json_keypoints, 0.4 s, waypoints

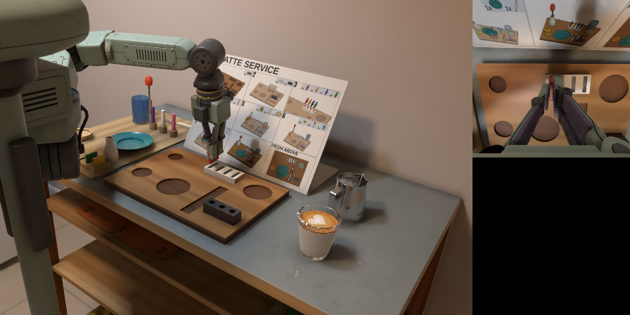R 640 -62 79, 13 0 -99, 0 -100 0, 6. Base. Camera -167 -689 546, 74 51 -43, 59 -81 6
{"arm": {"points": [623.9, -62.4, 197.6, 639.9, -49.4, 78.7, 639.9, -75.3, 78.7]}, "base": [0.0, 0.0, 0.000]}

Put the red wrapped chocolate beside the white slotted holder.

{"arm": {"points": [620.8, -62.5, 190.2, 637.5, -49.3, 71.4, 637.7, -75.5, 71.3]}, "base": [0.1, 0.0, 0.000]}
